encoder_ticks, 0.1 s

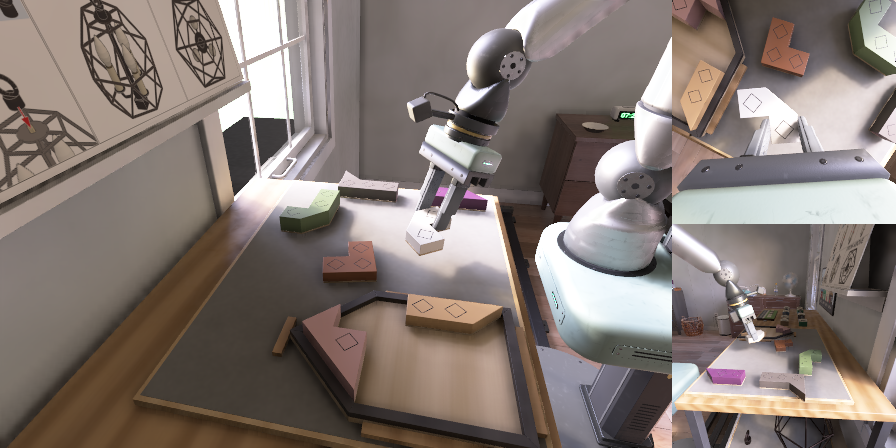R joints 20 -8 46 131 10 37 -15, 377 188 86, 27 14 -95, 57 -82 4, 38. Torso joints 345. Base. Camera 394 724 392, 21 -83 -53, -97 -23 -2
2270,1960,2567,3535,2158,2472,1876,38,345,0,0,2048

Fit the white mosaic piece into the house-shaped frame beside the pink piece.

2272,2060,2674,3457,2017,2473,2218,31,345,0,0,2048
